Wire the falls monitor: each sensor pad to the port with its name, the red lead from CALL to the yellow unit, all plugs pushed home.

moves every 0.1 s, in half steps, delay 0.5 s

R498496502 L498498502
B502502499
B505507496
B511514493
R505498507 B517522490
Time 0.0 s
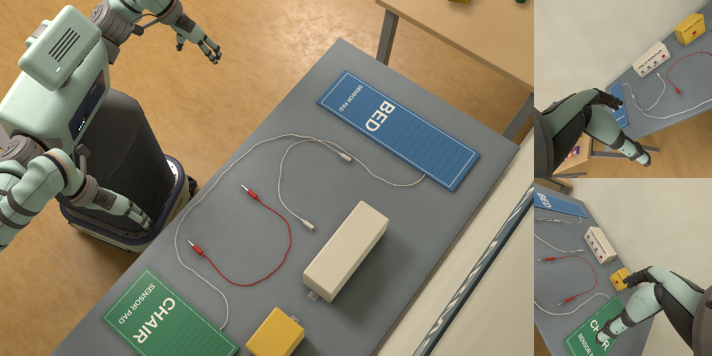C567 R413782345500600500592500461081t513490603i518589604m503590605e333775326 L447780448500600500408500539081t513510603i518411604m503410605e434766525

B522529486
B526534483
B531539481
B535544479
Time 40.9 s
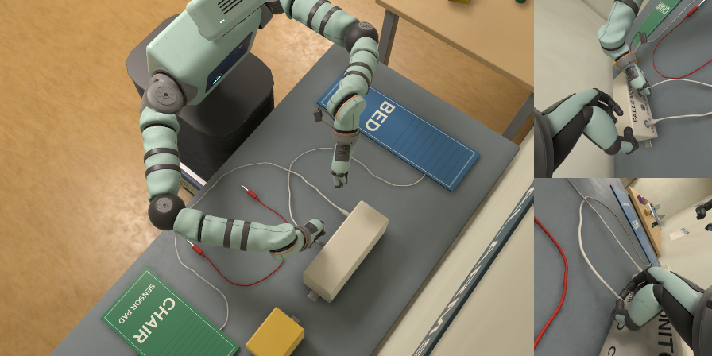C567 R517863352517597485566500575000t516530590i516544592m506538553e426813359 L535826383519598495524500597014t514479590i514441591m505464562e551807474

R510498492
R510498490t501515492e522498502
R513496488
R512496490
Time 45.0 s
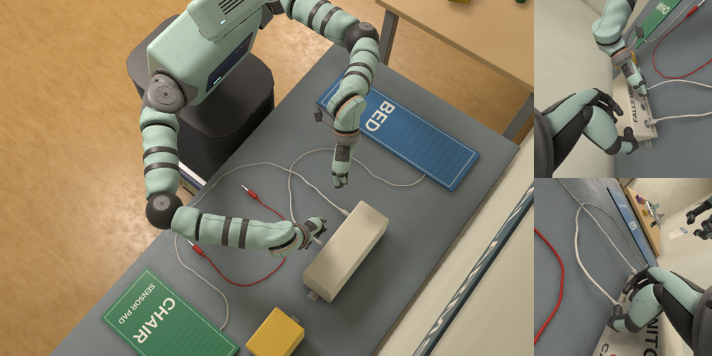C567 R515855353516597484569500573014t514521590i514558591m506537563e423808359 L535826383519598495524500597014t514479590i514441591m505464562e551807474

R469498500498536498500
R469498500498538500500
R469496502498538500500
R469498502498538500500
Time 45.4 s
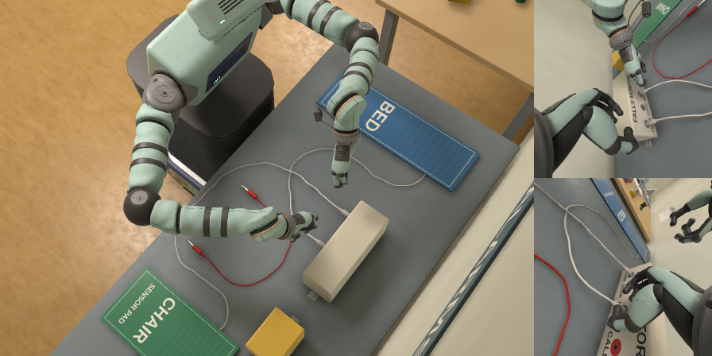C567 R507850353512597479585501552014t514521591i514558591m506537563e411802359 L535826383519598495524500597014t514479590i514441591m505464562e551807474

R469498500498538500500
R469496500496538499500
R469498500496538499500
R469498500498538502500
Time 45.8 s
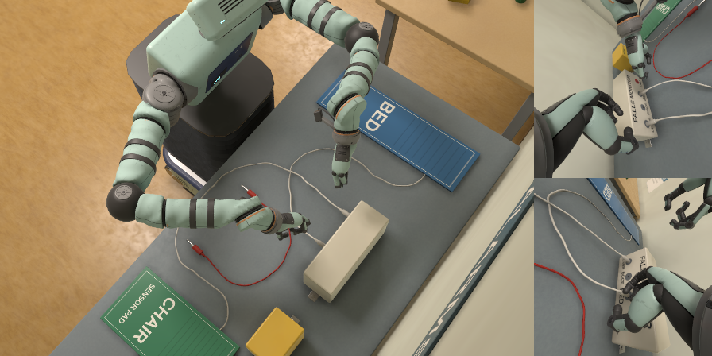C567 R501851353507597475597500526014t514521591i514558591m506537563e403798361 L535826383519598495524500597014t514479590i514441591m505464562e551807474

R469498500498538502500
R469498500498538500500e497492504
R469498500498538500500
R469496500498538502500
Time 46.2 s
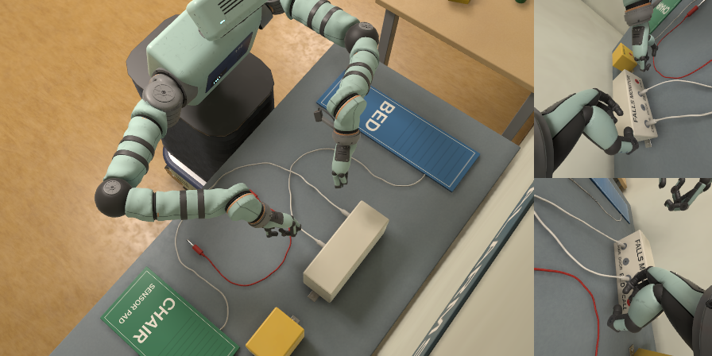C567 R494851352500596472600500498014t514521591i514558591m506537563e398796363 L535826383519598495524500597014t514479590i514441591m505464562e551807474

R469498500498538502500
R472498498498538502500
R472498498498538502500
R469498500497536504500
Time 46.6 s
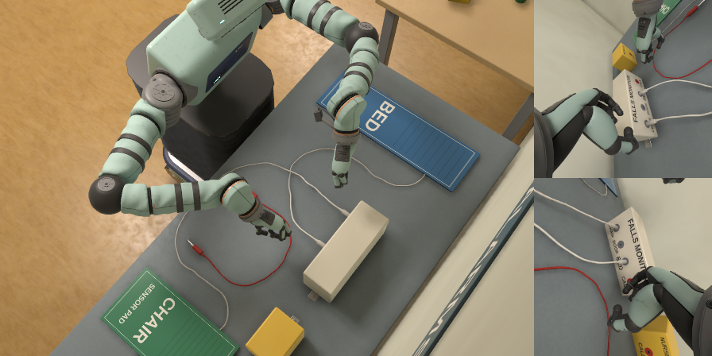C567 R487851352491595471595499469014t514521591i514558591m506537563e395795364 L535825383519598495524500597014t514479590i514441591m505464562e551807474

R469498500497536504500
R469498500498538502500
R470496498498538502500
R470496498499538504500
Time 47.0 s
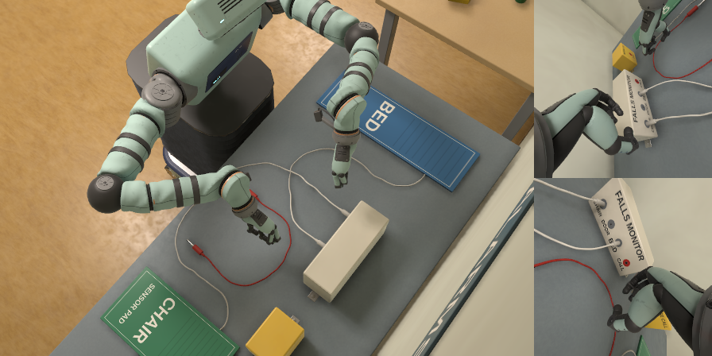C567 R480851351482595474582500443014t514521591i514558591m506537563e395794364 L535826383519598495524500597014t514479590i514441591m505464562e551807474

R470498498499538504500
R470498498498538502500
R470498498498538502500
R470498498499538504500
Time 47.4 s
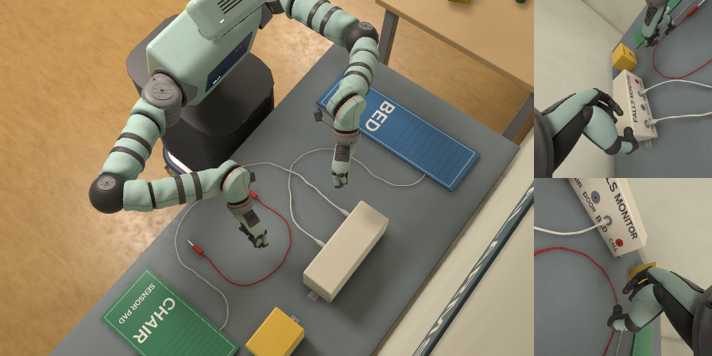C567 R473852350474594478563499423014t514521591i514558591m506537563e397794364 L535826383519598495524500597014t514479590i514441591m505464562e551807474

R470496498499538504500
R470496498499538504500
R468498497499538504500
R467498499499536504500e514490501
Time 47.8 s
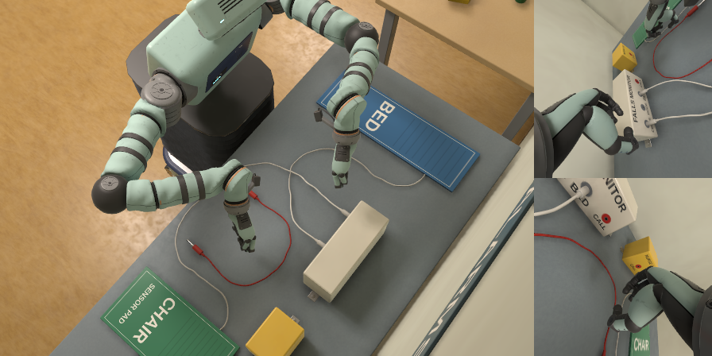C567 R466852349468594486538500408014t514521591i514558591m506537563e398793363 L535826383519598495524500597014t514479590i514441591m505464562e551807474

R468498497499536504500
R470496498500538502500
R470498498500538502500
R468498497501538504500
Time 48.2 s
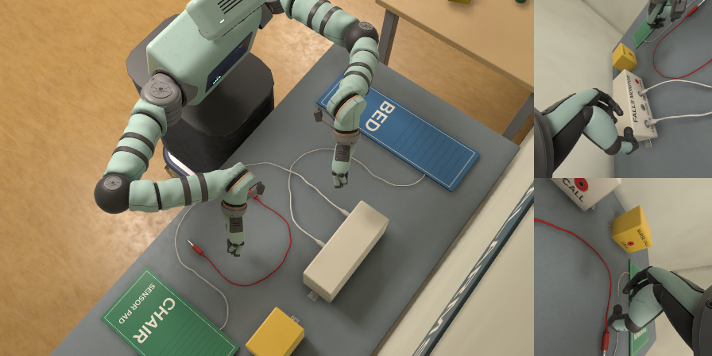C567 R459852349463593496510500401014t514521591i514558591m506537563e400792363 L535826383519598495524500597014t514479590i514441591m505464562e551807474

R468496497501538504500
R468496497501538504500
R468498497502536502500e509486504
R470498498500534502500e507480506
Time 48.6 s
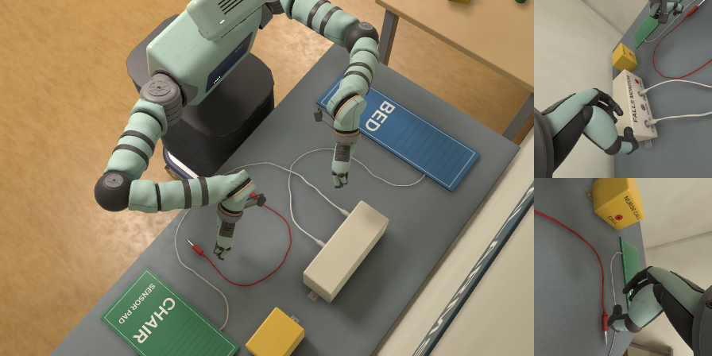C567 R452852348462592507482500402014t514521591i514558591m506537563e401790364 L535826383519598495524500597014t514479590i514441591m505464562e551807474

R472496498500534502500e505482505
R474496499502530502500e504492503
R478496499502524502500e504496501
R484496501500516502500e506494501
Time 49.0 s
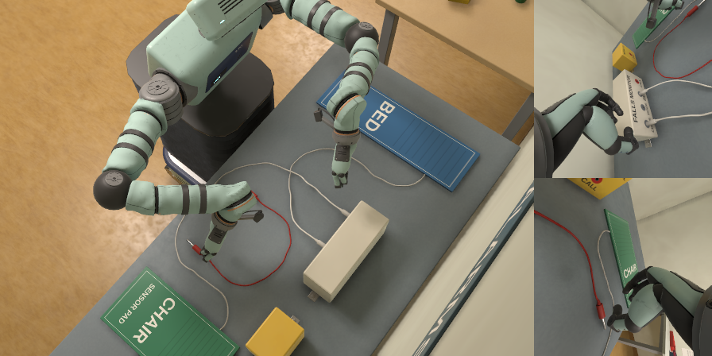C567 R445853347463591519455501411014t514521591i514558591m506537563e400788365 L535826383519598495524500597014t514479590i514441591m505464562e551807474

R489496502500510502500e510494500
R495496503500506502500e508494500
R498496502
R500496502500502500500
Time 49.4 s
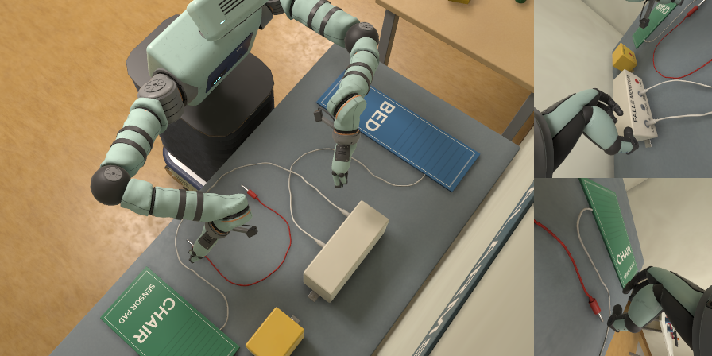C567 R439853347467590528436501423014t514521591i514558591m506537563e400785366 L535826383519598495524500597014t514479590i514441591m505464562e551807474

hold
hold
hold
hold
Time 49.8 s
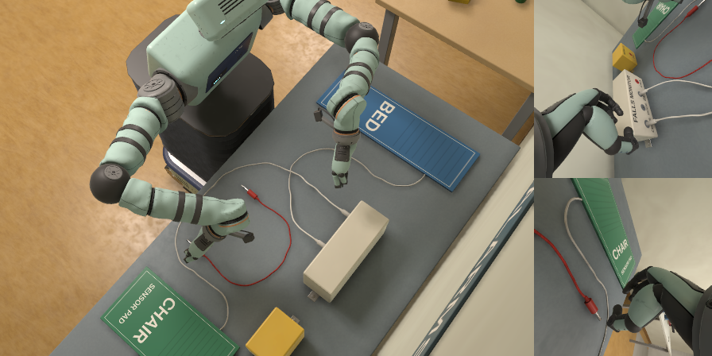C567 R438853347468590529432500427014t514521591i514558591m506537563e400784366 L535826383519598495524500597014t514479590i514441591m505464562e551807474

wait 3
R499506504
R501520504
R501536506
R499548506
R499550504
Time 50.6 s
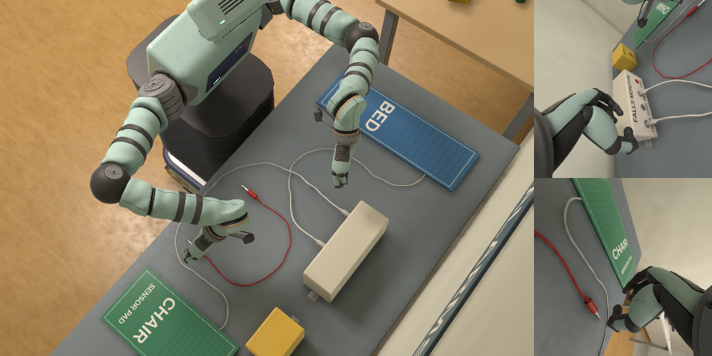C567 R438853347468590530431500427014t514521591i514558591m506537563e400784366 L535826383519598495524500597014t514479590i514441591m505464562e551807474

R499544504
R499534504
R500526502
R500518502
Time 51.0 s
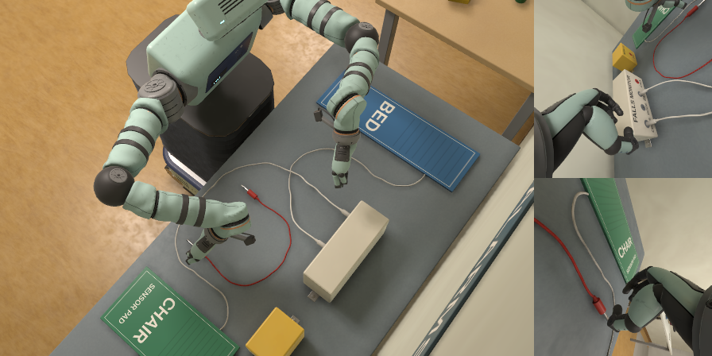C567 R438861347468590530431500427014t514521591i514558591m506537563e403787365 L535826383519598495524500597014t514479590i514441591m505464562e551807474

R499510504
R499502504
R500498502
hold
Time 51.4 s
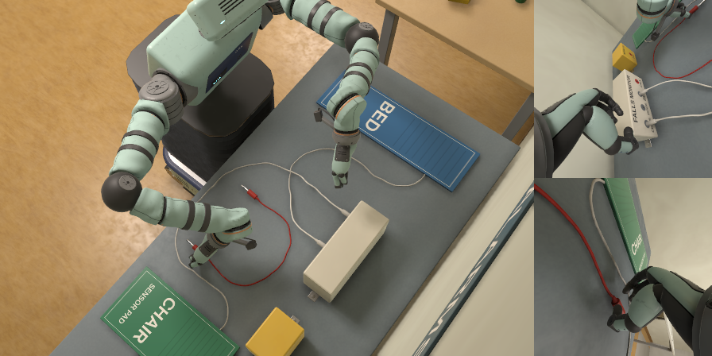C567 R438870347468590530431500427014t514521591i514558591m506537563e406790363 L535826383519598495524500597014t514479590i514441591m505464562e551807474

hold
R500492502t500504500i500495500
R500490502
hold
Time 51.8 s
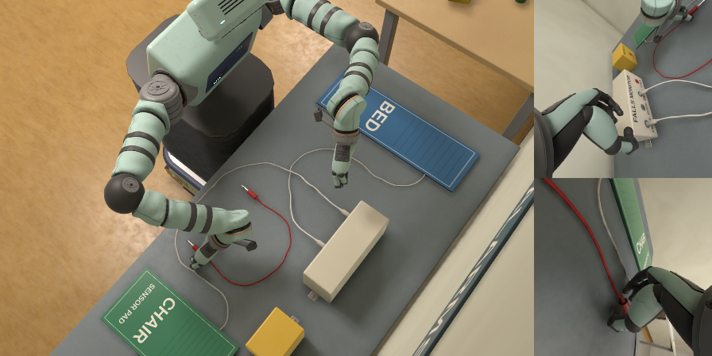C567 R438872347468590530431500427014t514521591i514558591m506537563e406791362 L535826383519598495524500597014t514479590i514441591m505464562e551807474

R499494504t500502500i500495500
Rt500502500
Rt500502500i500495500
Rt500503500i500495500
Rt500501500i500497500
